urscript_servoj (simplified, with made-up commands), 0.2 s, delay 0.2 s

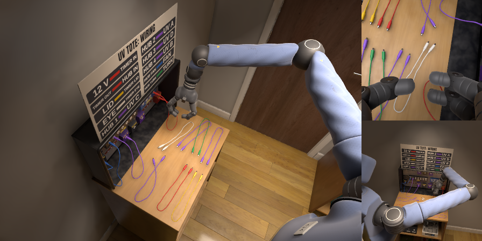R joints 98 43 -105 89 -67 22 111, 834 -220 172, -7 35 -93, 89 45 10, 20, tips 0 -22 159, 15 20 160, -15 20 160. Torso joints 783. Base. Camera 311 341 1132, 41 -45 -79, -68 -73 7
servoj([1.7030, 0.7453, -1.8376, 1.5597, -1.1724, 0.3877, 1.9451])
rq_move(222)
set_thumb([0.000, -0.022, 0.159])
set_index([0.015, 0.020, 0.160])
set_middle([-0.015, 0.020, 0.160])
set_torso([0.783])
set_base([0.000, 0.000, 0.0000])

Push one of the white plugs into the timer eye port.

servoj([1.6960, 0.7188, -1.8551, 1.5269, -1.2043, 0.4467, 1.8769])
